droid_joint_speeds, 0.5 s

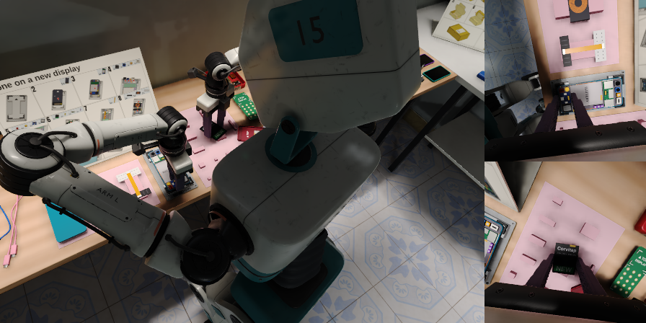R joints 104 35 -109 108 -82 76 -119, 427 -136 844, 0 0 -100, 15 -99 0, 56. L joints 116 27 -117 124 -78 66 -13, 335 91 850, 0 -1 -100, 98 -21 0, 31. Torso joints 288. Base. Camera -91 364 1665, 35 -47 -81, -69 -71 12

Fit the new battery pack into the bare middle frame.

[0.00, 0.00, 0.00, 0.00, 0.00, 0.00, 0.00, 0.60, 0.05, 0.04, 0.05, -0.01, 0.08, 0.08, -0.12, 0.78, 0.000, 0.000, 0.000, 0.000]
